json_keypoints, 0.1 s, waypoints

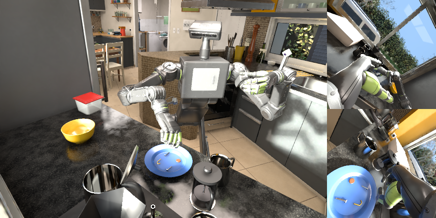R 583 -274 110, 24 -15 -96, 79 61 10, 6, tips 17 31 106, 18 62 108, 6 44 74, -10 40 66, -21 39 60. L 456 48 357, -28 -96 -6, -96 27 5, 96, tips 15 12 123, 21 -106 124, 4 -106 125, -13 -107 122, -28 -104 102. Camera 1185 -361 584, -89 9 -45, 9 100 3
{"right": {"points": [554.4, -256.1, 224.7, 572.9, -281.8, 108.2, 593.7, -265.7, 111.0], "thumb": [17.4, 31.5, 106.3], "index": [18.0, 62.3, 107.8], "middle": [6.3, 43.5, 74.4], "ring": [-10.0, 40.3, 66.0], "little": [-21.3, 39.1, 59.6]}, "left": {"points": [489.7, 163.1, 363.2, 400.8, 63.9, 359.6, 512.1, 32.1, 353.6], "thumb": [15.0, 11.9, 123.1], "index": [21.1, -105.6, 124.2], "middle": [4.0, -106.2, 125.3], "ring": [-12.6, -106.9, 121.5], "little": [-28.2, -104.4, 102.2]}}

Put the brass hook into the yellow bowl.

{"right": {"points": [569.7, -283.3, 193.5, 563.0, -298.9, 74.0, 584.5, -283.4, 73.7], "thumb": [18.0, 30.5, 106.3], "index": [17.3, 62.6, 107.8], "middle": [7.0, 43.7, 74.2], "ring": [-10.2, 40.5, 66.2], "little": [-21.4, 39.1, 60.0]}, "left": {"points": [489.7, 162.5, 363.2, 400.7, 63.3, 359.6, 512.1, 31.5, 353.7]}}
